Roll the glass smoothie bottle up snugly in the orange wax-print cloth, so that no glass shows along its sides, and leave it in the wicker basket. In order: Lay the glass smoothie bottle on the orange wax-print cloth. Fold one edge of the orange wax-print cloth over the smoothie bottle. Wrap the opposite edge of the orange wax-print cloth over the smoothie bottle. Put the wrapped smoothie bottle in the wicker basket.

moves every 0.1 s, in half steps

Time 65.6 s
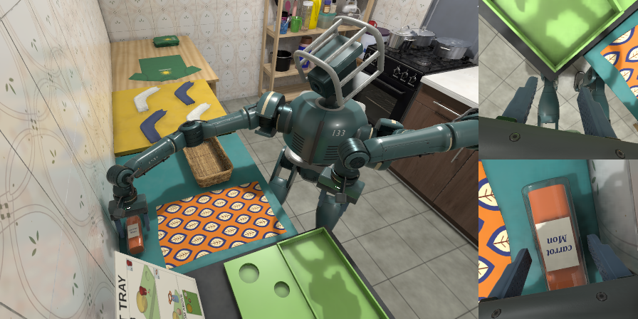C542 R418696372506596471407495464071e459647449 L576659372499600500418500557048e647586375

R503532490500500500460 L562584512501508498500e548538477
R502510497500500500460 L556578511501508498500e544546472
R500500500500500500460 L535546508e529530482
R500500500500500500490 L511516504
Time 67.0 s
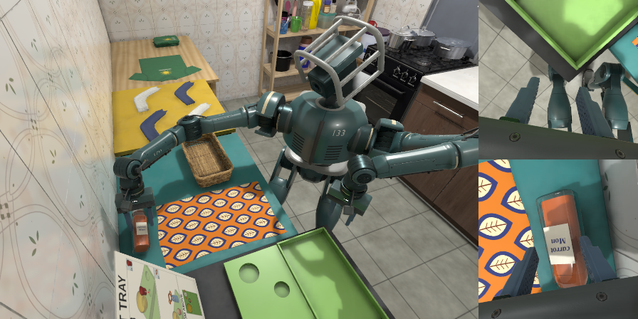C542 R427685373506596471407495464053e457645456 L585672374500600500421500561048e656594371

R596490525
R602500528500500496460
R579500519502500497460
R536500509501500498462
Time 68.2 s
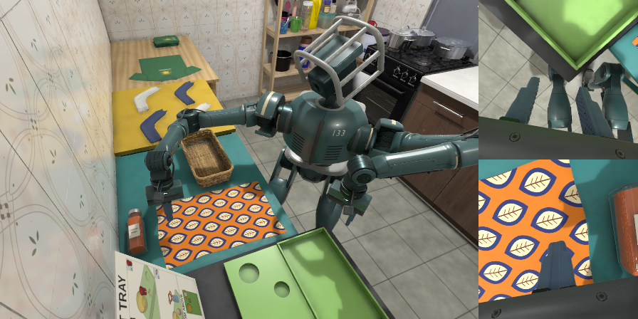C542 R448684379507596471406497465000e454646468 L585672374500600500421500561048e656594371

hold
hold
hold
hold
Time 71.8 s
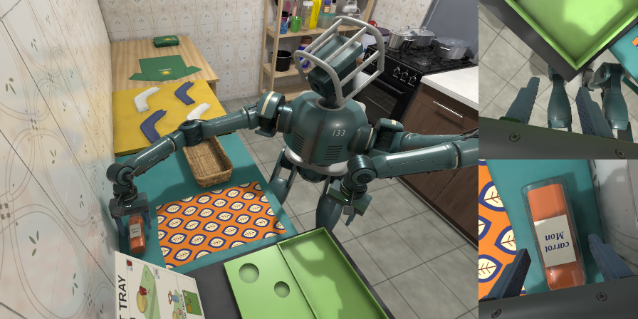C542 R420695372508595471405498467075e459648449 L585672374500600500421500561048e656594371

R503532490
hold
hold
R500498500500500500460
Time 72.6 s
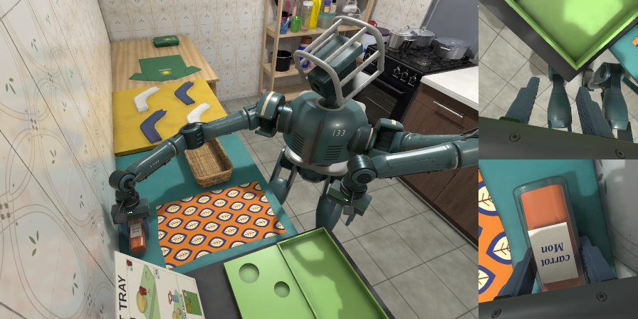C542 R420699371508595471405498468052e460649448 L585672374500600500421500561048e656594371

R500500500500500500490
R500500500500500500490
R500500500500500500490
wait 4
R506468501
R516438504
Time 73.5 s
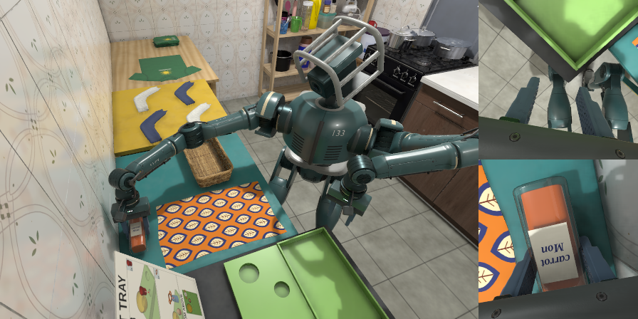C542 R421695371508595471405498467052e459649448 L585673374500600500421500561048e656594371

R535426508
R553436516
R573462521
R594482526
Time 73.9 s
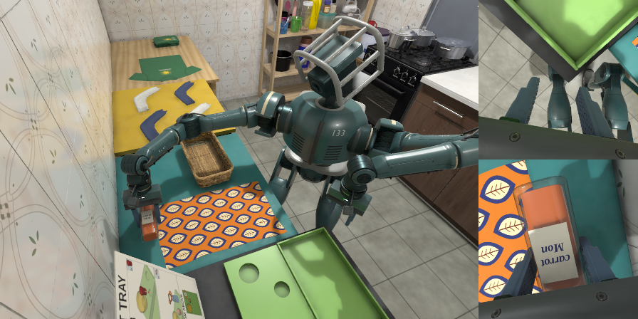C542 R434684375507596471405498468052e456646459 L585672374500600500421500561048e656594371

R603494526
R603496526
R603496526500500496500
R603496526
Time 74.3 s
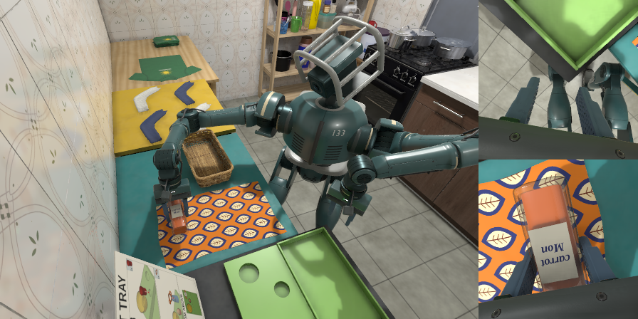C542 R457684381508596472405499468052e454647470 L585672374500600500421500561048e656594371

R603496526
R603496526
R601496525
R603496526499498497500e500492500
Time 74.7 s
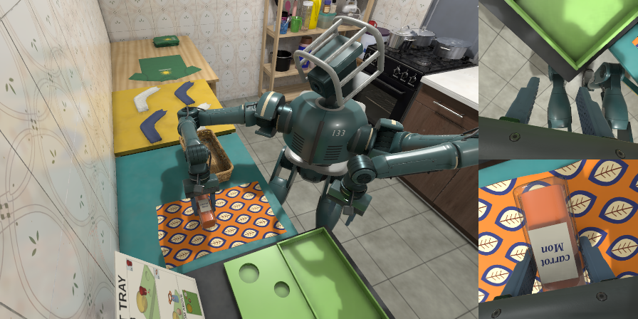C542 R479684387509596472405499468052e454647473 L585672374500600500421500561048e656594371

R601496525
R595494524
R560496516501500498500
hold
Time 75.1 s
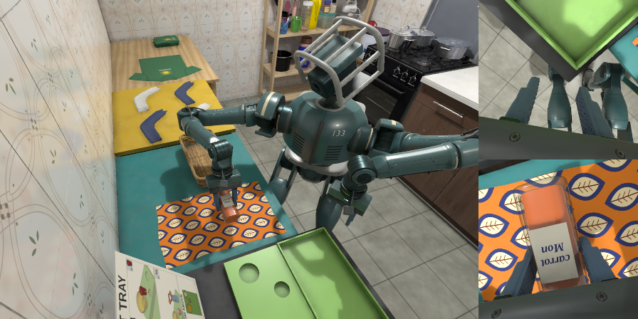C542 R495683392510596472406500467052e454646472 L585672374500600500421500561048e656594371

hold
hold
R501496498
hold
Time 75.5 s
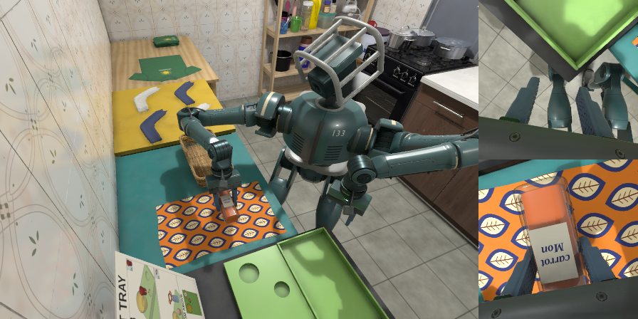C542 R495683391510596472406500467052e454646471 L585672374500600500421500561048e656594371

hold
R501498498 B500500499
R502498497500498500500 B500500497
R506498494 B500500495
R507496492500498500500 B500501494
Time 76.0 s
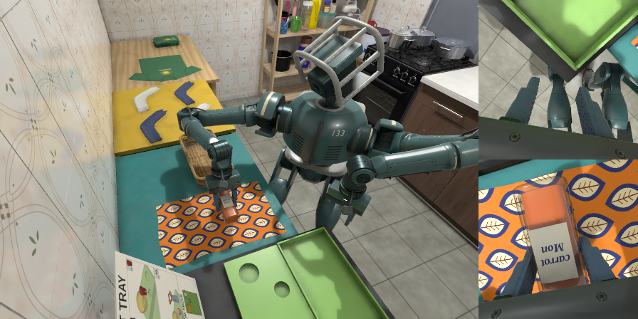C542 R495684391510596472406500467052e454646471 L584672374500600500421500562048e655594370

R505496491500496500500 B500501492
R508498491500496500500 B500501491
R510498487500496500500 B500501490
R511498485500496500500 B500501488
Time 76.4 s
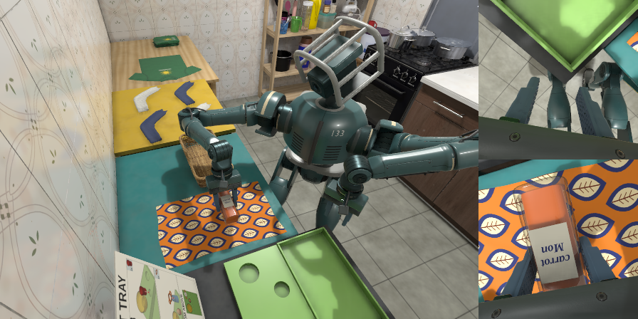C542 R495684391510596472406500467052e455647471 L582672374500600500423500564048e653594368

R512496484500496500500 B500501487
R513496482500494500500 B500501486
R513496482499494502500 B500501484
R515498481497494501500 B500501483
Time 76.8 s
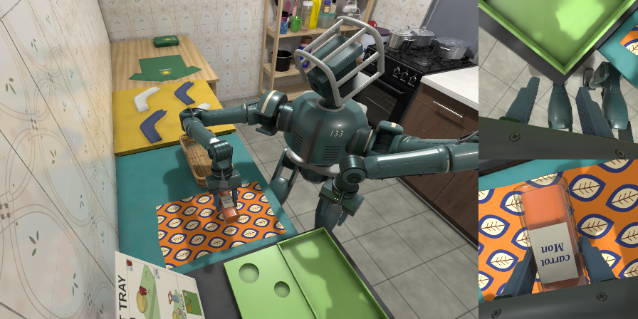C542 R495683391510596472406500467052e456647472 L579672374500600500426500567048e649594365

R516498479498492499500 B500501482
R517498478500492500500 B500501481
R518498476500492500500 B500502480
R518496476500492500500 B500502479
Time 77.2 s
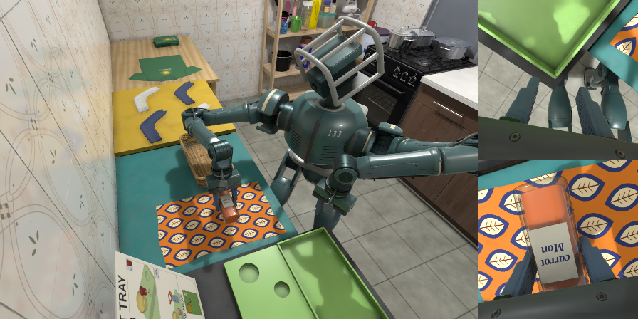C542 R495684391510595472406500467052e458648473 L574672374500600500430500571048e644594362

R519496474500492500500 B500502479
R519498474500492500500 B500502479
R520498472500490500500 B500502478
R520496472500490500500 B500501476
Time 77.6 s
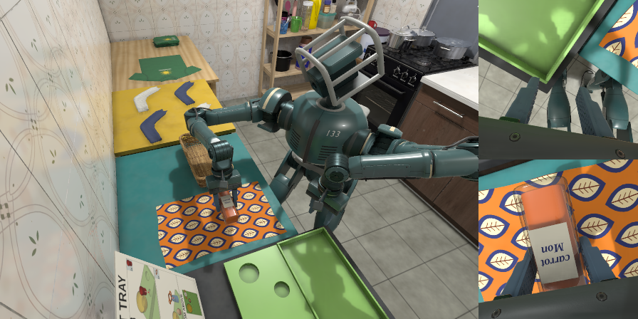C542 R495683391510596472406500467052e461648474 L569672375500600500435500576048e637594358

R520496472500490500500 B500501476
R520498472500490500500 B500502476
R521498471500492500500 B499502476
R521496471498492499500 B499502476
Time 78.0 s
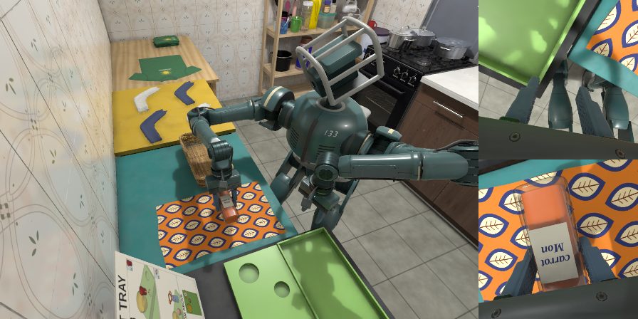C542 R495684391510596473406500467052e464648475 L563672376500600500441500580048e630594354

R521496471498490499500 B500502476
R521496471500490500500 B500502476
R521498471500490500500 B500502476
R520498472499490502500 B500502476
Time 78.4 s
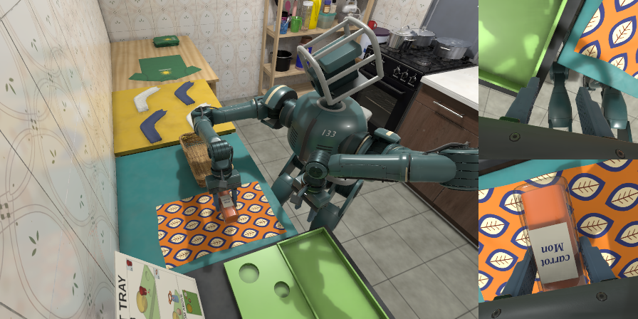C542 R495683391510596472406501467052e467648477 L557672378500600500447500585048e622594351

R520498472499492502500 B500502477
R520496472500492500500 B500502477
R521496475500490500500 B500502478
R518498476500492500500 B500501479
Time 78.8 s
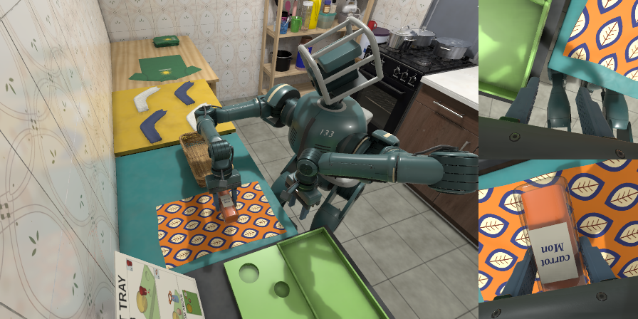C542 R495683392510596472406500467052e471648478 L552672380500600500453500588048e615594348

R518498476500492500500 B500501479
R516496477500492500500 B500502480
R517496478500492500500 B500502481
R517498478500494500500 B500501482
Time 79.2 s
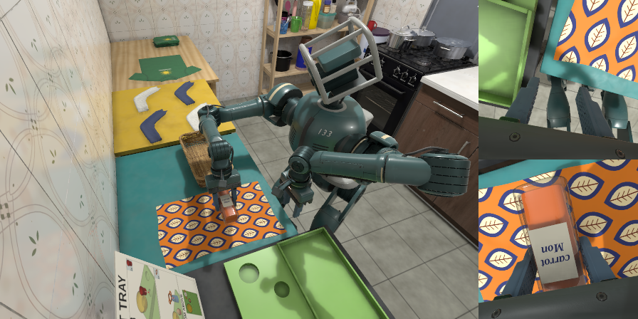C542 R494683392510596472406500467052e474648479 L547672382500600500458500591048e608594347

R514498480498494499500 B500501484
R513496482498494499500 B500501485
R514496483500494500500 B500501486
R512496484 B500501487
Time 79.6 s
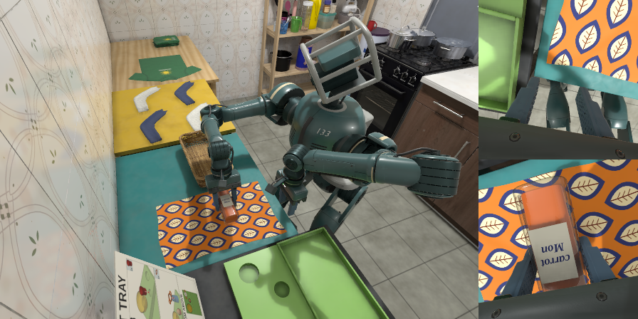C542 R494683392510595472405500467052e476648479 L544672384500600500463500593048e603594346

R510496487500496500500 B500501488
R509498489500494500500 B500501489
R509498489 B500501490
R506496490500498500500 B500501492
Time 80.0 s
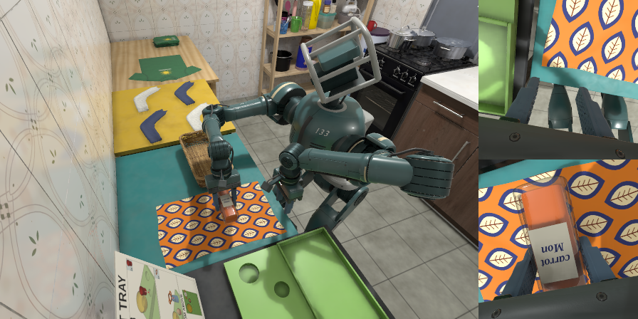C542 R494684392510596472405501468052e478648480 L542672386500600500466500594048e600594345

R504496493499498502500 B500501494
R505498496 B500500496
R504498498500498500500 B500500497
hold
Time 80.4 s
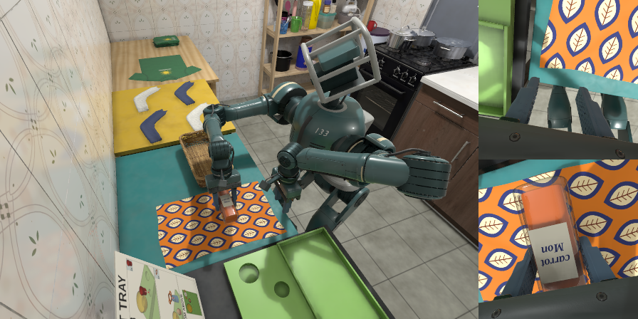C542 R494683392509596472405500468052e479648480 L541672386500600500467500595048e598594345

hold
hold
R500502500 L500504500
R502524501 L501530498
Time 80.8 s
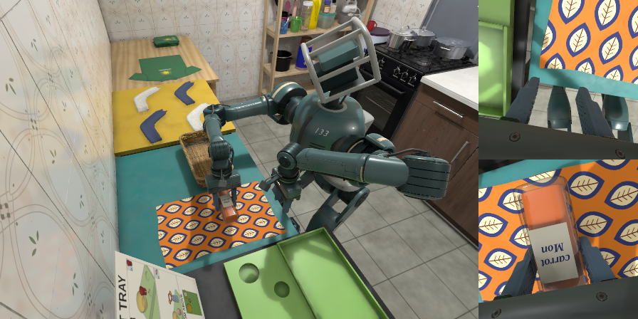C542 R494684392510595472405500467052e479648480 L541674386500600500467500595048e598594345

R502546501 L503558499e478528485
R500554500 L502570497e472540480
R502550501 L502566497e474544476
R502534501 L503538499e486530485
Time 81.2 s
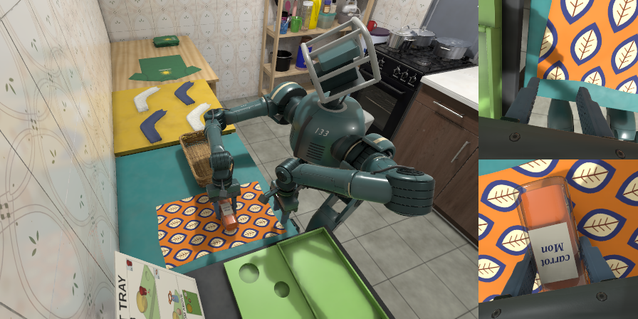C542 R494696392510596472405500468052e479653481 L541688386500600500467500595048e592601341

R502522501
R500508500 L500500500
R500500500 L500500500
hold
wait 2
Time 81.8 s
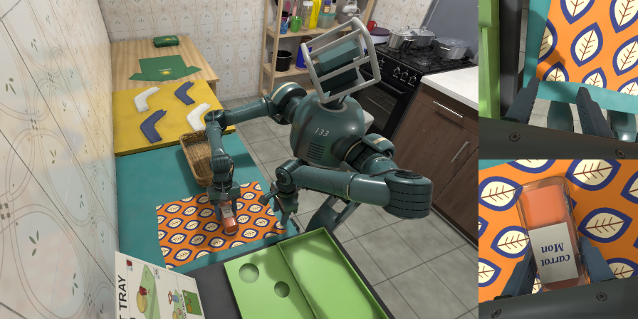C542 R494698392510596472405500468052e480655481 L541688386500600500467500595048e592603340

R500500500500500500519
hold
hold
hold
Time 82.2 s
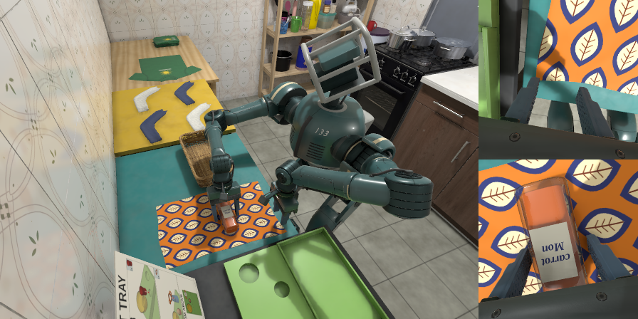C542 R494698392510595472405500468071e480655481 L541688386500600500467500595048e592603340

R502494501500498500500
R500454500502494501500
R501418503501488503500
R511430513502478504500
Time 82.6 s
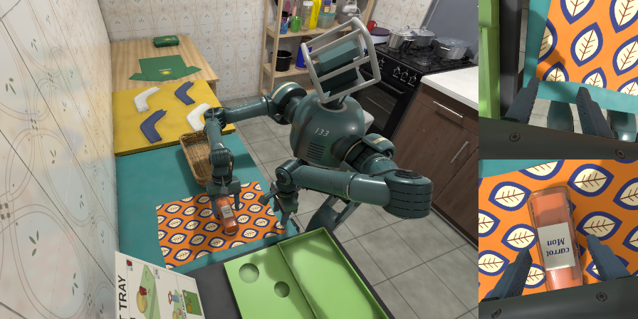C542 R495689392510596473407499463071e479650480 L541688386500600500467500595048e592603340

R518462524504472505496
R524484530503466506500
R526494531503464506495
R528496532503464506500
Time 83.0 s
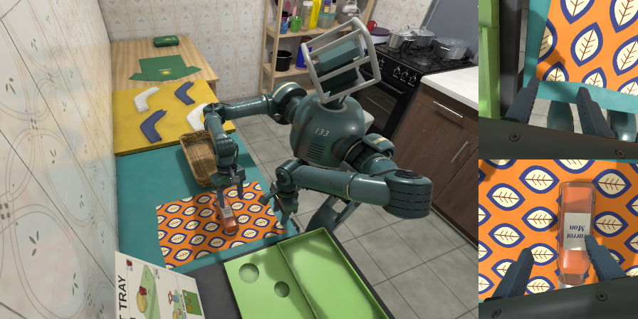C542 R500683398512597478419496441066e478647482 L541688386500600500467500595048e592603340

R527498534503464506500
R527498534503464506500
R529498535505464507496
R528498532505466507500
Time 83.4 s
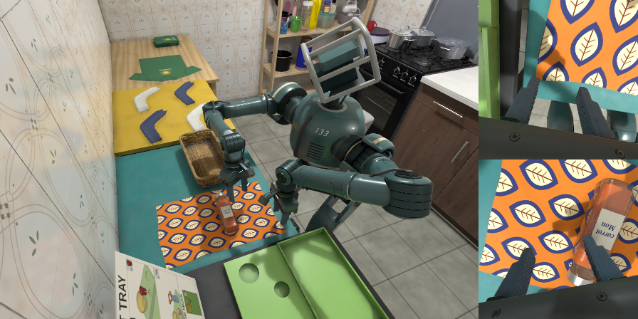C542 R506683406511598483439494421062e478646485 L541688386500600500467500595048e592603340

R526500531504466505500
R527500534504464505500
R527502534503464506496
R526504531503464506500
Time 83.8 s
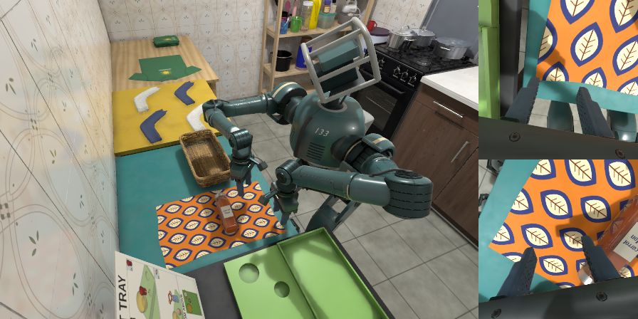C542 R512683413510599489463494407058e477646486 L541688386500600500467500595048e592603340

R524506530503464506500
R524508530505466507500
R524508530505466507495
R524510530503464506500
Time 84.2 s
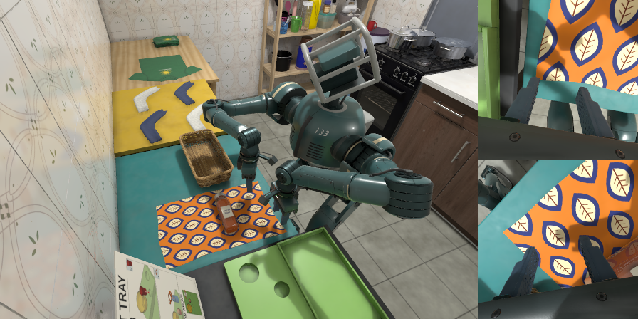C542 R517685420507600494490495401053e477646487 L541688386500600500467500595048e592603340

R523512532503464506500
R523512532503464506500
R524510530503466506496
R524510530504464505500
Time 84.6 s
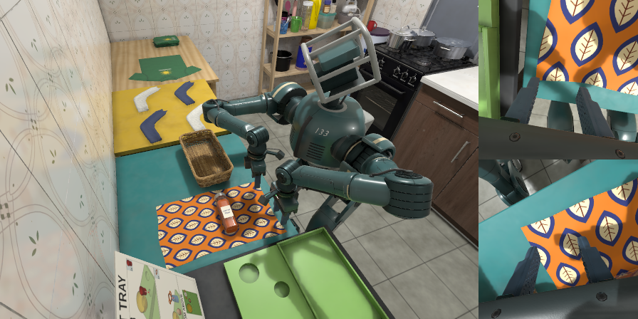C542 R522687427503600498517497401049e477646487 L541688386500600500467500595048e592603340

R524510527504466505500
R513508517502480504500
hold
R500500500
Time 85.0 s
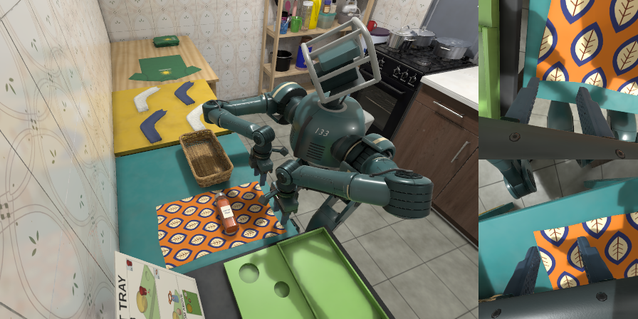C542 R525689431500600500533500406049e477646487 L541688386500600500467500595048e592603340

hold
R500506500 L500506500
R497536501 L500538504e479526493
R493566501500502500500 L499570506e464548486
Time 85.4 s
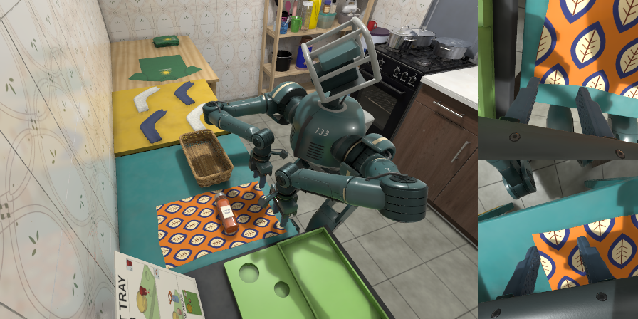C542 R525694431500600500532500405049e477648487 L541694386500600500467500594048e590605339

R495564502 L499568506
R497544501 L501544503
R500520500 L500520500
R500512500500500500490 L500510500500498500490
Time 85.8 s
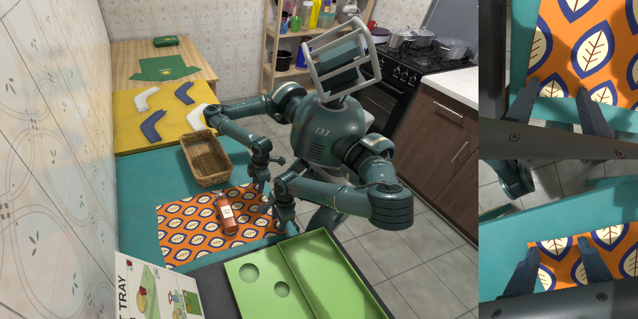C542 R524701431500600500532500405049e477653489 L541701387499600500467500594047e585611338

R501512498500500500490 L499510502501498498490
R503512495500500500490 L501510503501500498490
R501512494501500498490 L501510503500500500490
R501512494501500498490 L501510503498500499490
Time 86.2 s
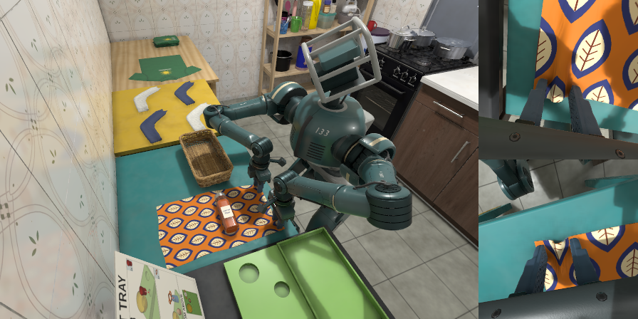C542 R525701430500600500532500405027e478653488 L540701388499600500467500594025e585611338

R502512497500500500490 L500510504499500497490
R502512497500500500490 L500510504501500498490
R503512495501500498490 L499510502501500498490
R501512494501500498491 L500510500501500498493
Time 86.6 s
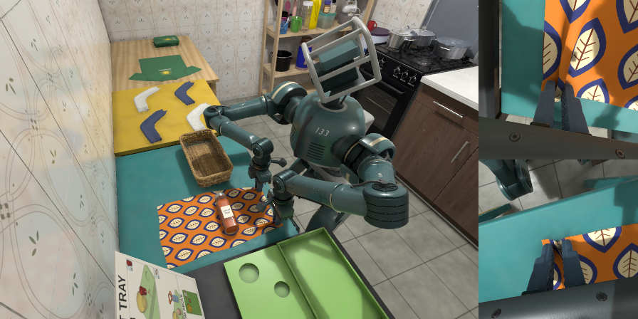C542 R525701428500600500532500405009e478653487 L540701389500600500467500594009e583611339

R499512497500500500494 L500510500501500498495
L501510498500500500495
R500512500 L501510498
hold
hold
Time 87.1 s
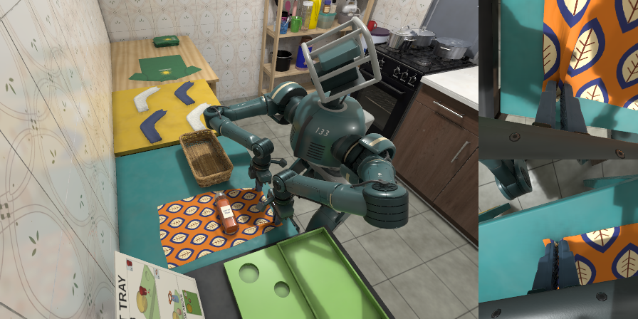C542 R525701428499600499532500405004e478653486 L540701389499600500467500594008e583611339

hold
R493482496503500495500 L492478498501500494500
R482452487505498491500 L477448496501502489500
R460436482504498489495 L455434490503502486500
